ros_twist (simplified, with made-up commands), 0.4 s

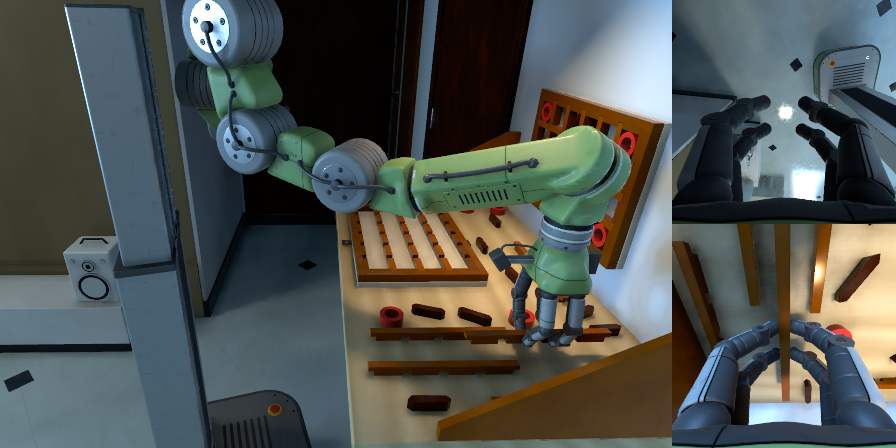R 450 -539 40, 0 0 -100, 26 97 0, 6, tips 19 -10 146, 18 12 147, -18 12 146, -18 -11 146. L 205 479 58, 1 0 -100, -18 -98 0, 30, tips 18 23 147, 18 -23 147, -18 -23 147, -18 23 147. Base. Camera 20 -927 445, 27 86 -43, 96 -29 1

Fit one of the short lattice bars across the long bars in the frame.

right_twist: {linear: {x: -0.001, y: 0.185, z: 0.036}, angular: {x: 0.01, y: 0.00, z: 0.00}}
right_gripper: {position: 0.000}
right_thumb: {thumb_x: 0.000, thumb_y: 0.000, thumb_z: 0.000}
right_index: {index_x: 0.000, index_y: 0.000, index_z: 0.000}
right_middle: {middle_x: 0.000, middle_y: 0.000, middle_z: 0.000}
right_ring: {ring_x: 0.000, ring_y: 0.000, ring_z: 0.000}
left_twist: {linear: {x: 0.000, y: 0.000, z: 0.000}, angular: {x: 0.00, y: 0.00, z: 0.00}}
left_gripper: {position: 0.030}
left_thumb: {thumb_x: 0.000, thumb_y: 0.000, thumb_z: 0.000}
left_index: {index_x: 0.000, index_y: 0.000, index_z: 0.000}
left_middle: {middle_x: 0.000, middle_y: 0.000, middle_z: 0.000}
left_ring: {ring_x: 0.000, ring_y: 0.000, ring_z: 0.000}
cmd_vel: {linear: {x: 0.000, y: 0.000}, angular: {z: 0.000}}
